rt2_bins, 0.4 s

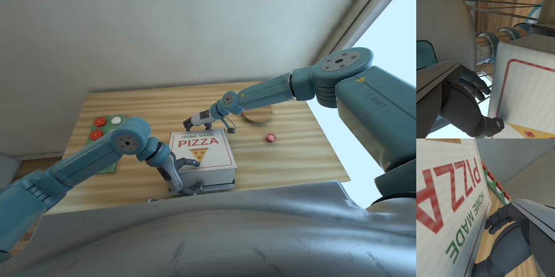R 464 1 853, 13 17 -98, 5 98 17, 69, tips 13 5 124, 20 89 125, 4 89 125. L 228 14 966, 20 -71 -67, 95 -1 30, 45, tips 15 -17 124, 21 -78 125, 4 -76 125. Base. Camera 110 -7 1415, 47 -5 -88, -11 -99 0

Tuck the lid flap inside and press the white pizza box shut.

0 128 128 128 128 128 128 71 129 128 128 128 128 128 128 128 128 131 128 99 128 92 127 138 128 128 128 129 129 129 128 128 128 128 128 128
